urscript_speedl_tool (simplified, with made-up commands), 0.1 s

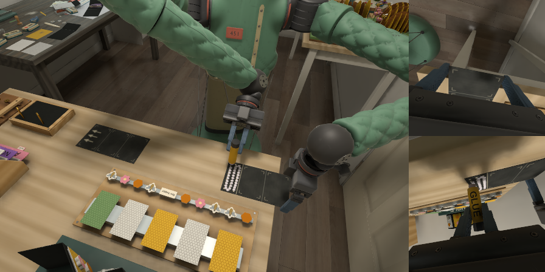R 99 516 434, -28 50 -82, 95 0 -32, 21. L 244 577 337, -14 99 5, -31 0 -95, 107. Camera 585, 2 73 68, 100 -3 0

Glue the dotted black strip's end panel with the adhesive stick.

right: speedl(in_tool([-0.032, -0.079, -0.001, 0.02, 0.37, 0.14]), a=5)
right: rq_move(254)
left: speedl(in_tool([0.000, 0.000, 0.000, 0.00, 0.00, 0.00]), a=5)
left: rq_move(30)
